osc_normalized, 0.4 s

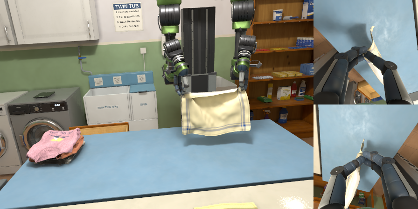R 394 -221 1160, 5 0 -100, -91 -41 -4, 0, tips 0 -9 143, 12 1 146, -12 2 146. L 395 99 1160, 4 0 -100, 81 -59 4, 0, tips 0 4 144, 12 -5 146, -12 -8 147. Base. Camera 1482 -430 1458, -95 7 -31, 9 99 -6

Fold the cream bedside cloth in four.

[-0.141, -0.128, -0.101, 0.001, 0.082, -0.003, 0.99, 0.000, 0.000, 0.000, 0.000, 0.000, 0.000, 0.000, 0.000, 0.000, -0.147, -0.118, -0.099, 0.003, 0.071, -0.099, 1.00, 0.000, 0.000, 0.000, 0.000, 0.000, 0.000, 0.000, 0.000, 0.000, 0.000, 0.000, 0.000]
